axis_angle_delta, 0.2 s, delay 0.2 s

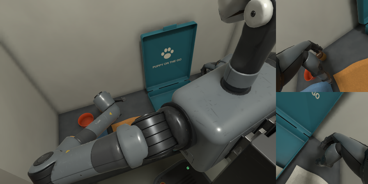R 393 -374 119, 0 0 -100, 98 -21 0, 44, tips 17 17 124, 26 77 125, 6 77 125, -13 40 67. L 507 232 142, 0 0 -100, -98 18 0, 96, tips 17 13 122, 29 -106 124, 6 -107 125, -13 -40 66. Base. Camera -96 326 930, 59 -27 -76, -50 -86 -9

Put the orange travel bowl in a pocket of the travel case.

right position: 0.0 0.0 0.0; gripper: 4.4; thumb: 0.0 0.0 0.0; index: 0.0 0.0 0.0; middle: 0.0 -0.1 0.0; ring: 0.0 0.0 -0.1
left position: 3.7 7.0 0.1; rotation: 0.58 -0.05 0.81 0.8; thumb: 0.0 0.0 0.0; index: 0.0 0.0 0.0; middle: 0.0 0.0 0.0; ring: 0.0 0.0 -0.1
base: 0.0 0.0 0.0
